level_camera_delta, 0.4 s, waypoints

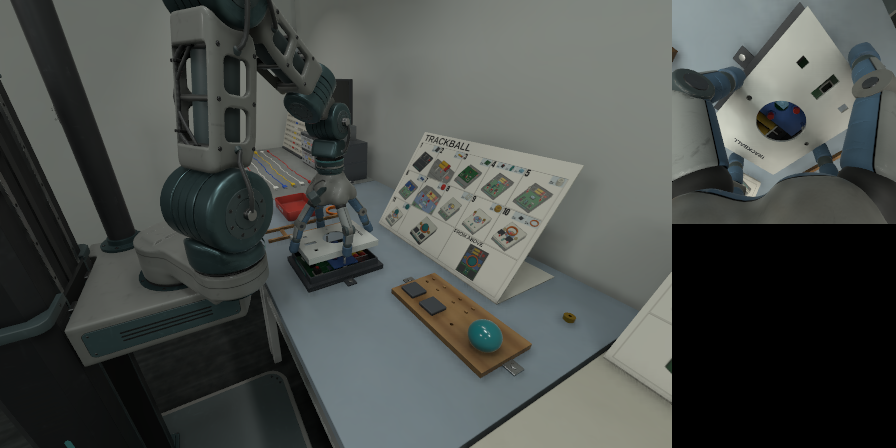R -15 345 625, 1 100 0, -45 1 89, 118, tips 0 -68 157, 97 0 155, 0 69 157, -98 0 156. Base. Camera 1224, -1 45 90, 100 2 0

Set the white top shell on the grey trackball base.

R500507499502501501485t500514500i500500500m500477499r501500500 B500500500
